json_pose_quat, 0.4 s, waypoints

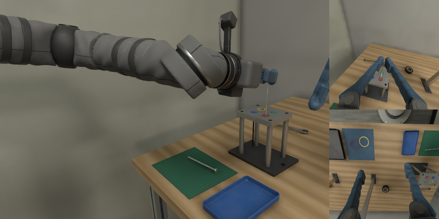R 573 -279 225, 0 0 -100, 2 100 0, 124. L 694 -78 227, 96 -6 -26, -7 -100 -1, 4. Camera 172 -307 359, 62 70 -34, 72 -69 -10
{"right": {"position": [0.573, -0.279, 0.225], "rotation": [0.000, 0.009, 1.000, 0.000], "gripper": 0.124}, "left": {"position": [0.694, -0.078, 0.227], "rotation": [0.016, 0.793, -0.031, 0.608], "gripper": 0.004}}

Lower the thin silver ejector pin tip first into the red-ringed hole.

{"left": {"position": [0.694, -0.078, 0.207], "gripper": 0.000}}
